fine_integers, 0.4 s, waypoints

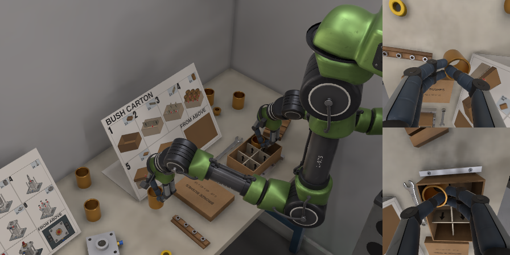R 396 -76 68, 8 0 -100, -100 -1 -8, 0, tips 0 -10 145, 12 7 146, -12 7 146. L 460 363 108, 5 1 -100, 100 5 5, 0, tips 0 7 144, 12 -6 146, -12 -6 145. Base. Camera -241 997 1249, 50 -54 -68, -73 -69 2
39634,-7614,6771,-21972,21661,-813,0,0,-1013,14453,1151,704,14592,-1152,691,14584,45969,36287,10805,21456,22514,616,0,0,652,14404,1152,-603,14551,-1152,-571,14536,0,0,0

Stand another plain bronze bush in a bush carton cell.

44652,-8857,10079,-21649,22094,-761,1707,0,-1772,14396,1151,1721,14545,-1151,1700,14542,44622,24946,13685,26249,16417,442,0,0,-1276,13282,1151,888,13773,-1152,896,13769,5,-14,-1
